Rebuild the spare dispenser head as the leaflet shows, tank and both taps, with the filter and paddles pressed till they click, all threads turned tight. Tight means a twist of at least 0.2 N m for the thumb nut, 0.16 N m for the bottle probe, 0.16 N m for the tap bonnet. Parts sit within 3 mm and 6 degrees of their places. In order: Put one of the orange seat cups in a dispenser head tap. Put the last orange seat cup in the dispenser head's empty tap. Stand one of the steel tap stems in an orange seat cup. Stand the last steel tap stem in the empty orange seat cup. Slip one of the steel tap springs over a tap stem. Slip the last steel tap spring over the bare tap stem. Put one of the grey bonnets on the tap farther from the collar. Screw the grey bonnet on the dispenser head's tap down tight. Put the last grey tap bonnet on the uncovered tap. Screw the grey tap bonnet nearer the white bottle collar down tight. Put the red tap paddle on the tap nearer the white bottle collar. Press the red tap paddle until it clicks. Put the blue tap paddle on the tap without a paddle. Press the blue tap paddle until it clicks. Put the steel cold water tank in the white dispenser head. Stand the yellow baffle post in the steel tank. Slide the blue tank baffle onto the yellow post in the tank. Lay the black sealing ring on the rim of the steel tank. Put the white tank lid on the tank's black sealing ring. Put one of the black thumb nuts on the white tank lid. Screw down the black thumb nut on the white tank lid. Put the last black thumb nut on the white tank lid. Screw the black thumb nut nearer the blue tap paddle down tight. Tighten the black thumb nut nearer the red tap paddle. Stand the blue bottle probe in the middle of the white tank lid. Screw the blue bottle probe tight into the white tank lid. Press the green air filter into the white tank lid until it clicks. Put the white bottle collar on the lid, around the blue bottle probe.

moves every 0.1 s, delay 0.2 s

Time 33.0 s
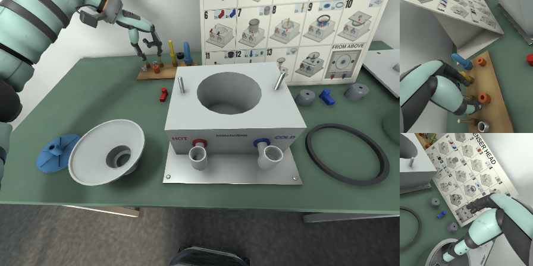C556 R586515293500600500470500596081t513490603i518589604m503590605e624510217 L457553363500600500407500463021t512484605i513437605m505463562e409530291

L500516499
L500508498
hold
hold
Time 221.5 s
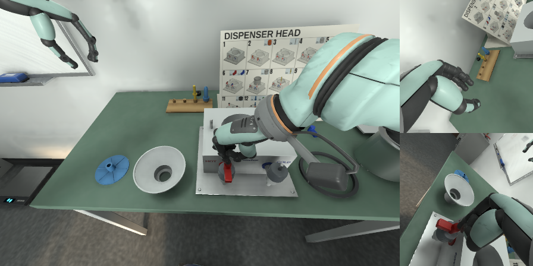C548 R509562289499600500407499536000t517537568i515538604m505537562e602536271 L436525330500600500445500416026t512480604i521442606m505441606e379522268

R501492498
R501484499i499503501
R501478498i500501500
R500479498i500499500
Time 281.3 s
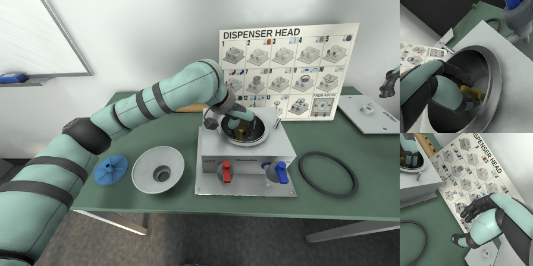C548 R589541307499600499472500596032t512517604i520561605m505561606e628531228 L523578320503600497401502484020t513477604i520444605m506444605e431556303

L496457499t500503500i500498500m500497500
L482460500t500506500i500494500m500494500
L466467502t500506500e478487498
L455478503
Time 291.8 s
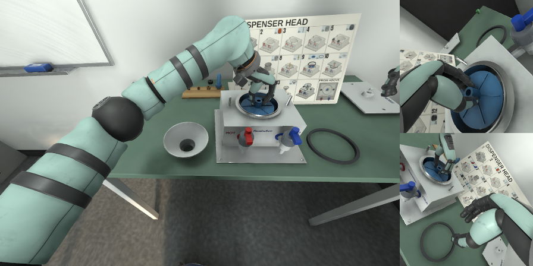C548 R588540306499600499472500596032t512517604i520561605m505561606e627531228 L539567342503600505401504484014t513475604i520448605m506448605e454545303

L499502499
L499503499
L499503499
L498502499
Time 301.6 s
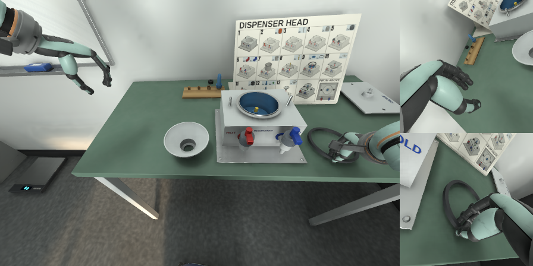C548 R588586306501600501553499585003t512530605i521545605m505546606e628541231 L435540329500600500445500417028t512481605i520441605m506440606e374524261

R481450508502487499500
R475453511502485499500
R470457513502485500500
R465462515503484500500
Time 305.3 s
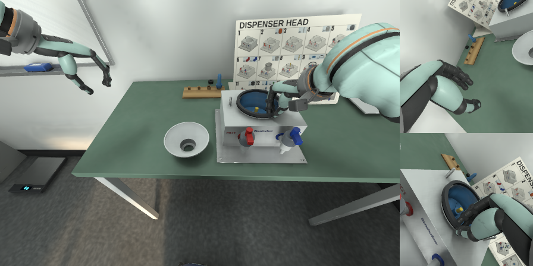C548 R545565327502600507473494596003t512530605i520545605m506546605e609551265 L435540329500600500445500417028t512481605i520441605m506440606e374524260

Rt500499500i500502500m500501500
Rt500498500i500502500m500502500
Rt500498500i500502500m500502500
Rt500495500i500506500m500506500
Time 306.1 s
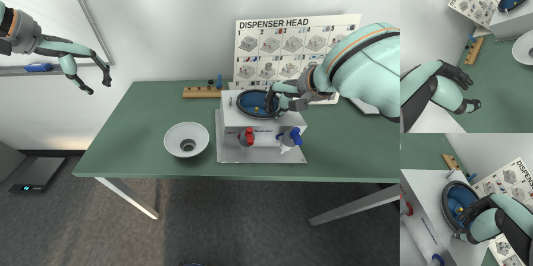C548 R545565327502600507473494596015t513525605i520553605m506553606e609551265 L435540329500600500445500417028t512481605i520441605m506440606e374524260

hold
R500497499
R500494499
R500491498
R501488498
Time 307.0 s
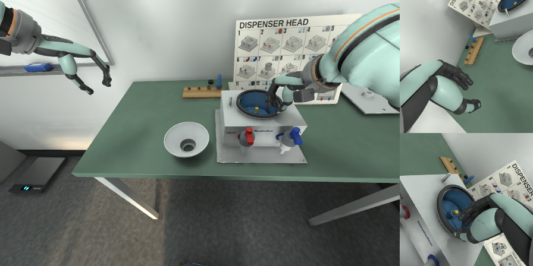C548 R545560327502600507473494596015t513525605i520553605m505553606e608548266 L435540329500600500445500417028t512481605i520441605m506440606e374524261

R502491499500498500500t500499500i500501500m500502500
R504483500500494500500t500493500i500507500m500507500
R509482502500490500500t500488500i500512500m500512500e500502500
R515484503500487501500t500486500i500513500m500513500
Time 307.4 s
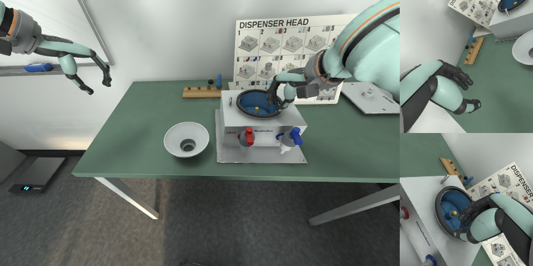C548 R546556327502600507469494595018t512524605i520555605m505555606e608546266 L435540329500600500445500417028t512481605i520441605m506440606e374524260

R520489505500485501500
R523493506499485501500
R524495506499485500500
R524497506500485500500
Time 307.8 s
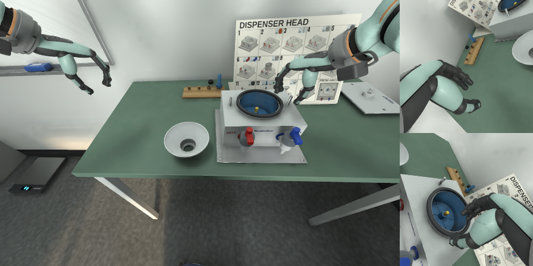C548 R553552330499600506449494586044t512511605i520567605m505567606e610548264 L435540329500600500445500417028t512481605i520441605m506440606e374524260

R520499506500488500500
R515499504500491500500
R509499501500495500500
hold
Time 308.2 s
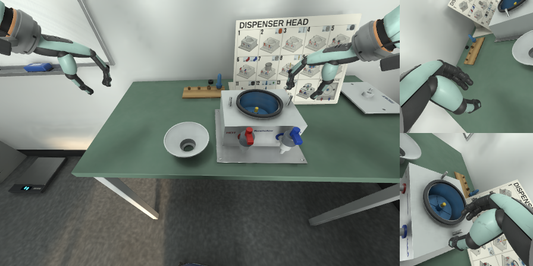C548 R562551333498600506434494575045t512510605i520568605m505568606e611550263 L435540329500600500445500417028t512481605i520441605m506440606e374524260

R500498499
hold
hold
B503496500
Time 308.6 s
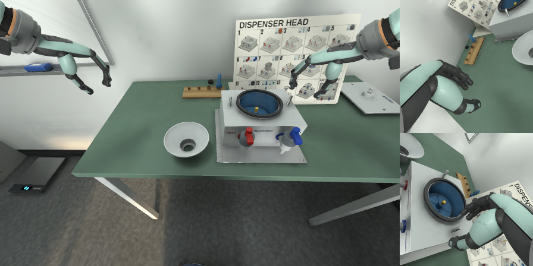C548 R563551333498600505433494574045t512510605i520568605m505568606e611550263 L435540329500600500445500417028t512481605i520441605m506440606e374524260

B508488500
B514479500
B519471500
B524463500
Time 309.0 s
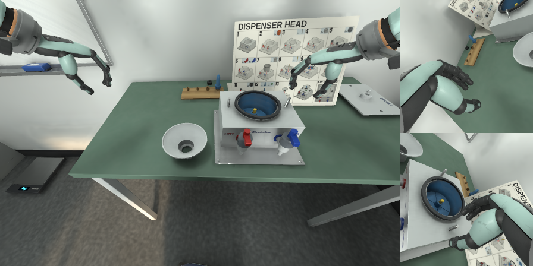C548 R563551333498600506433495574045t512510605i520568605m505568606e612550263 L435541330501600501445501417028t512481605i520441605m506440606e376525262

B529457500
B532452500
B534449499
B536446499
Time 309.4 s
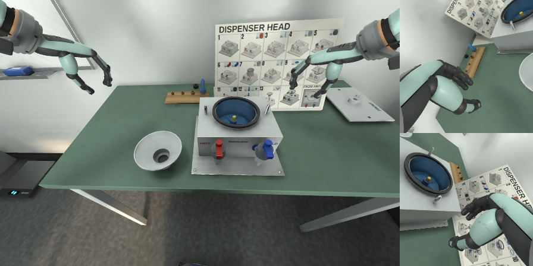C548 R563551333498600505433495574045t512510605i520568605m505568606e611550263 L435540329500600500445500417028t512481605i520441605m506440606e375524261

B537445500
B536445500
B535447500
B533451500
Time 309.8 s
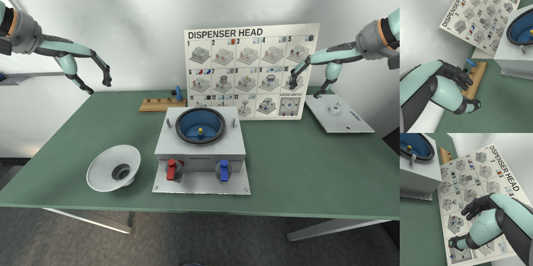C548 R563551333498600505433495574045t512510605i520568605m505568606e610550263 L435540329500600500445500417028t512481605i520441605m506440606e374524260

B530455499
B526461499
B521468500
B516476500
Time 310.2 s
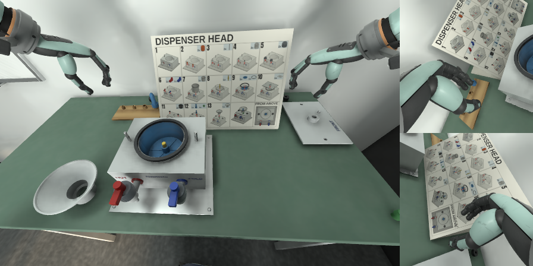C549 R563551333498600505433494574045t512510605i520568605m505568606e610550262 L435540329500600500445500417028t512481605i520441605m506440606e373524260

B511484500
hold
hold
hold
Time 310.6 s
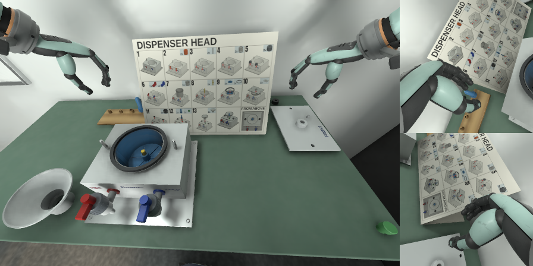C549 R562551333498600505433494574045t512510605i520568605m505568606e609550262 L434540329500600500445500417028t512481605i520441605m506440606e373524259

hold
hold
hold
hold
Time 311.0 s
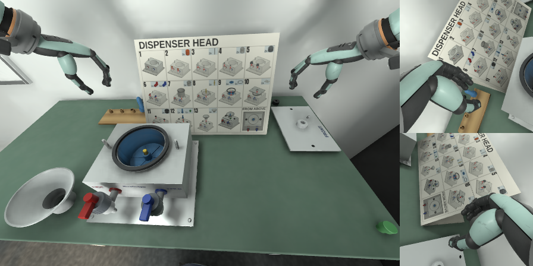C548 R563551333498600505433495574045t512510605i520568605m505568606e611550263 L435540329500600500445500417028t512481605i520441605m506440606e375524261

hold
R508501501500495500500
R518505505500490500500
R524511507499486500500
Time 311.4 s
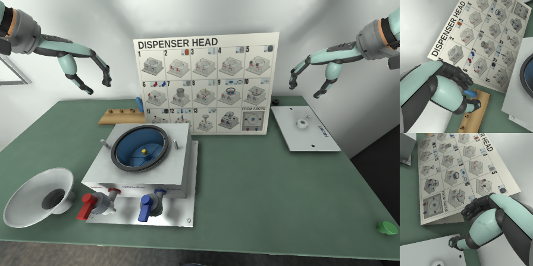C548 R564552334498600505431495572045t512510605i520568605m505568606e611551263 L435540329500600500445501417028t512481605i520441605m506440606e375524261

R525518508499484500500
R524526507500483500500
R522532506500483500500
R517535504499485500500
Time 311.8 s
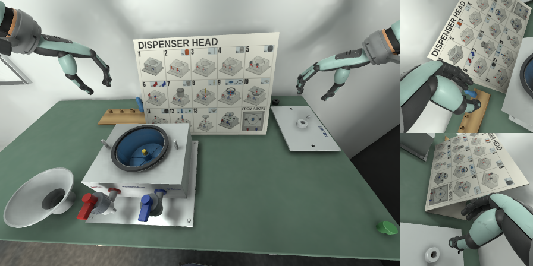C548 R575560337496600503416495554045t512510605i520568605m505568606e609554264 L435540329500600500445500417028t512481605i520441605m506440606e374524260

R511535502499488499500
R506528501500492499500
R502519500500496499500
R501509498500498500500
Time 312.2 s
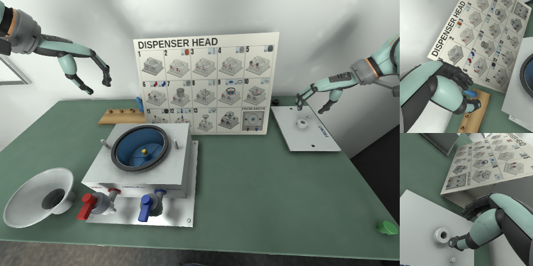C548 R580575339495600501407495537045t512510605i520568605m505568606e606560265 L435540329500600500445500417028t512481605i520441605m506440606e374524260

R500501498
hold
hold
R500509497
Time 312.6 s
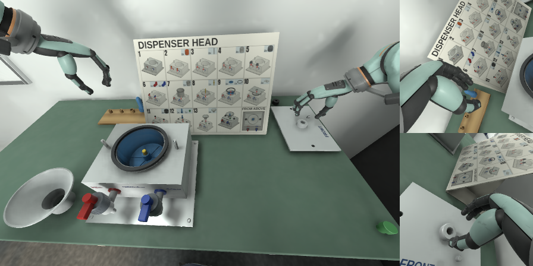C548 R580578339495600501406495535045t512510605i520568605m505568606e606562265 L435540329500600500445500417028t512481605i520441605m506440606e374524260

R499520496501500499500
R500520497
R500515498
R500508499
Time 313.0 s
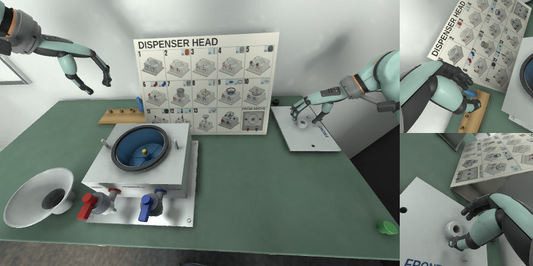C548 R580585338496600502406496535045t512510605i520568605m505568606e606566263 L435540329500600500445500417028t512481605i520441605m506440606e374524260

R500501499
hold
Rt500502500i500497500m500497500
Rt500505500i500495500m500494500
Ri500495500
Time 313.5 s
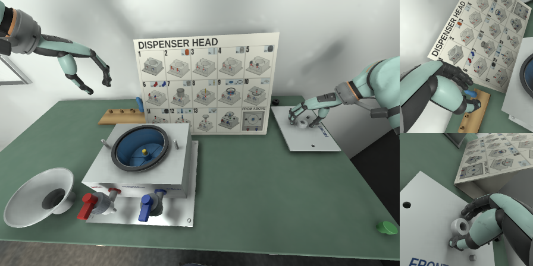C548 R580587338496600502406496535045t513510605i520567605m505567606e606567263 L435540329500600500445500417028t512481605i520441605m506440606e374524260

Ri500494500m500494500
Rt500505500i500494500m500494500
Rt500506500i500494500m500494500
Rt500506500i499494500m500494500
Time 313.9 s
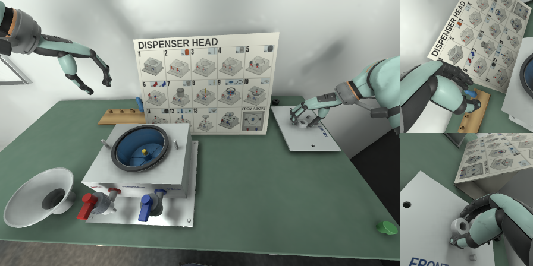C548 R580587338496600502406496535033t513514605i521560606m505560606e606567263 L435540329500600500445500417028t512481605i520441605m506440606e374524260

Rt500507499i499494499m500499499
Rt500504499i500499500m500498499
Rt501509498i500497499m500496498
Rt501514497i499494499m500493498
Rt501516496i499493498m500492497
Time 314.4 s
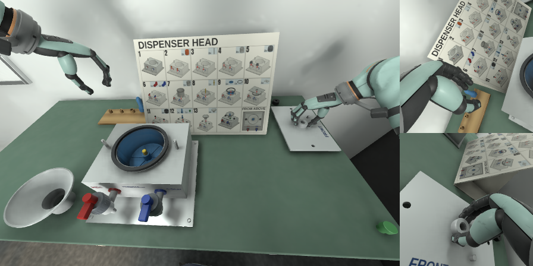C548 R580587338496600502406496535025t513519605i520556605m506557605e606567263 L435540329500600500445500417028t512481605i520441605m506440606e374524260

Ri499493498
Ri499493498
Rm500492497
Rt501516496
hold
Ri498492498
hold
R500497498t502517496m499491497
R500489496
R499479493500501500500
R497472486500506500500
R494470478500510500500e514496486
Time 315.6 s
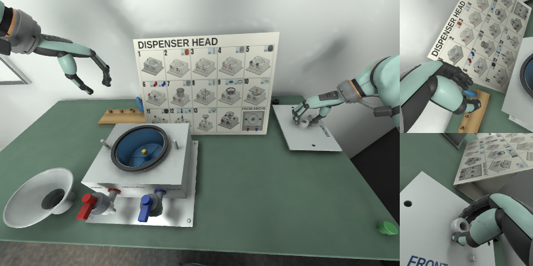C548 R580582336497600502407496537025t513519605i520556605m505556605e608565262 L435540329500600500445500417028t512481605i520441605m506440606e374524260

R491471476500514501500
R489474479500517501500
R486476482499518500500
R484477483499519500500
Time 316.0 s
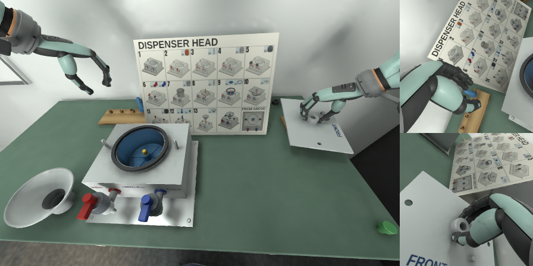C548 R576572328497600503416496554024t513519605i520556605m505556605e615563255 L435540329500600500445500417028t512481605i520441605m506440606e374524260

R482479485500519501500t500517496m500492498
R480480487500518501500
R478481489500518501500
R476482490500518500500
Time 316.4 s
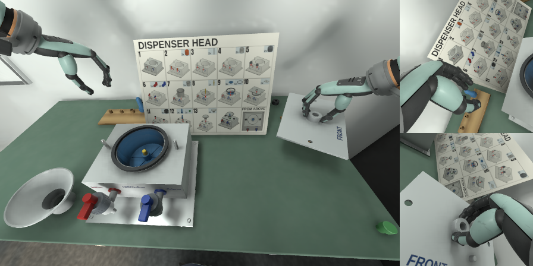C548 R568563322498600504435496576024t513519605i520556606m505556606e619556251 L435540329500600500445500417028t512481605i520441605m506440606e374524261

R475483492500518500500e494485512
R475485495500518501500
R474486497500518501500
R474487498500519500500
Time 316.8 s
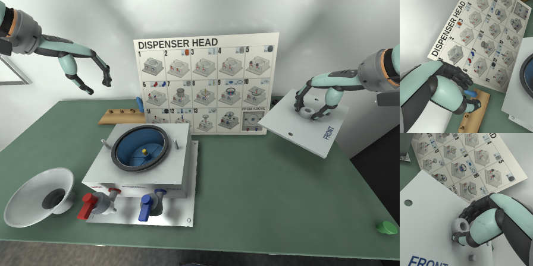C548 R558556319499600504459496591024t512519605i520556606m505557606e618548254 L435540329500600500445500417028t512481605i520441605m506440606e374524261

R473488500500519500500
R473489503500518500500
R473490505500518501500
R474491507501518501500
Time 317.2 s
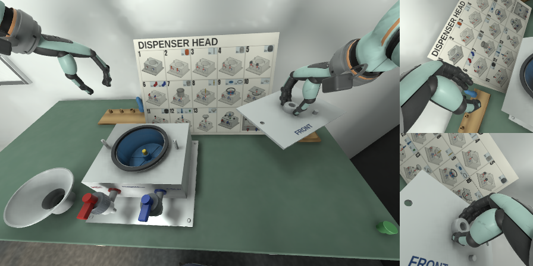C548 R544551320501600503490497599024t512519605i520556606m505557606e610538263 L435540329500600500445500417028t512481605i520441605m506440606e374524261

R475492508501518500500
R476493510500519500500
R477494513500519500500
R479495515501517500500
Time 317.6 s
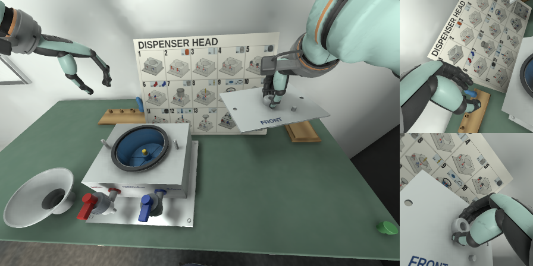C548 R533549325502600503518497598024t512519605i520556606m505557606e597527272 L435540329500600500445500417028t512481605i520441605m506440606e374524260

R482497515501513500500e469494515
R486497513501508501500
R493498507
R498498501
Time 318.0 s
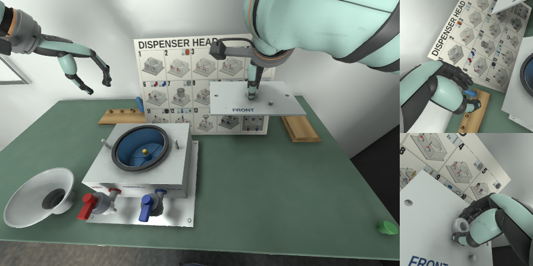C548 R526548331503600503535496594024t512519605i520556606m505557606e585522278 L435540329500600500445500417028t512481605i520441605m506440606e375524260

R501498499500500500500
hold
hold
Rt500516496
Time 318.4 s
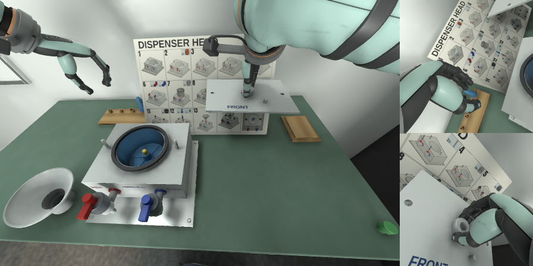C548 R526548332502600503535496594024t512519605i520556606m505557606e583522278 L435540329500600500445500417028t512481605i520441605m506440606e374524260

hold
hold
R502498498
hold
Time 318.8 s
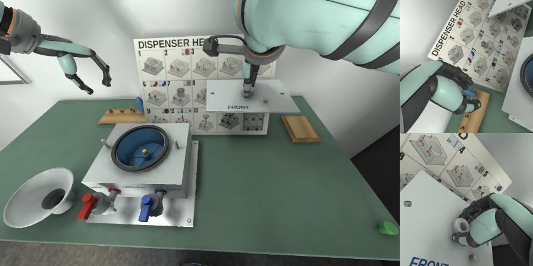C548 R526548332502600503535496594024t512519605i520556606m505557606e584522278 L435540329500600500445500417028t512481605i520441605m506440606e375524260

hold
hold
B499502500
B494509500
B488519500
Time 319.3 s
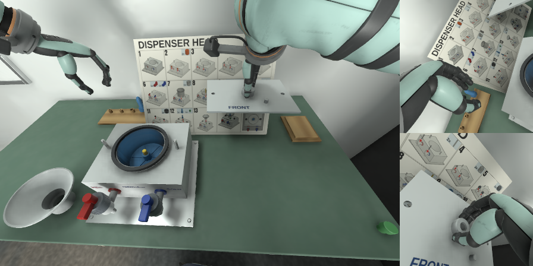C548 R526548332502600503535496594024t512519605i520556606m505557606e583522278 L435540329500600500445500417028t512481605i520441605m506440606e374524260

B483529500
B478538500
B473545500
B470550500
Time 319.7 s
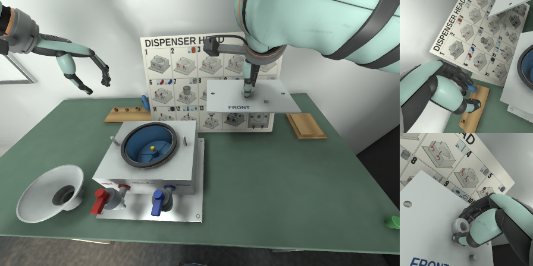C549 R525548331502600503535496594024t512519605i520556606m505557606e580521277 L434540329500600500445500417028t512481605i520441605m506440606e371524258

B468554500
Rm500491496 B467555500
L500499499 B468554500
B469551501
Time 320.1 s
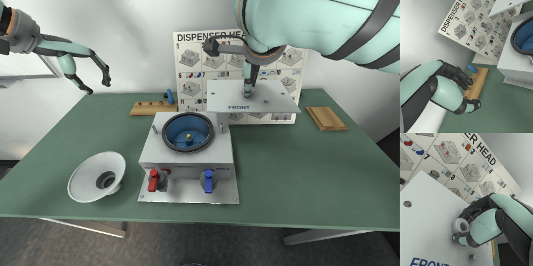C548 R526548332502600503535496594024t512519605i520556606m505557606e580522277 L435540329500600500445500417028t512481605i520441605m506440606e371524259

B472547501
B476540500
B481532500
B486523500
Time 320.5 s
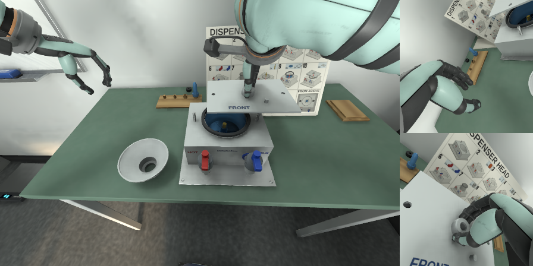C548 R526548332503600503535496594024t512519605i520556606m505557606e583522278 L435540329500600500445501417028t512481605i520441605m506440606e374524260

B492513500
hold
hold
hold
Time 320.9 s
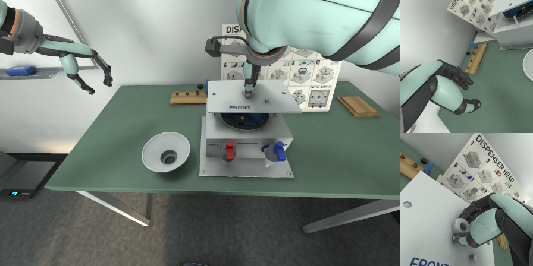C548 R527548332503600503535496594024t512519605i520556606m505557606e586522279 L436541330500600500445501417028t512481605i520441605m506440606e376525262

hold
hold
hold
hold
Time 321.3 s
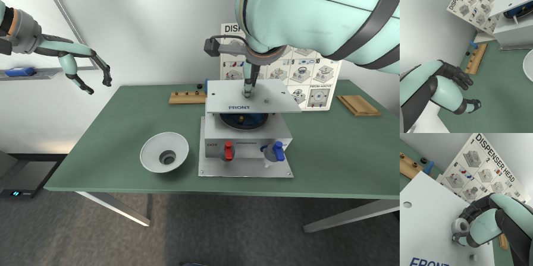C549 R526548332502600503535496594024t512519605i520556606m505557606e584522278 L435540329500600500445500417028t512481605i520441605m506440606e374524260

hold
R502506499
R503513499501500500500
R503515499
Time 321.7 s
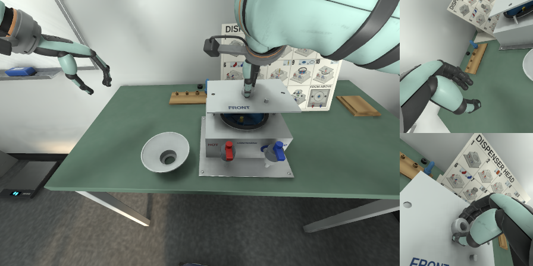C548 R526549332502600503535496594024t512519605i520556606m505557606e584523278 L435540329500600500445500417028t512481605i520441605m506440606e374524260

R502513498
R501507498
hold
hold
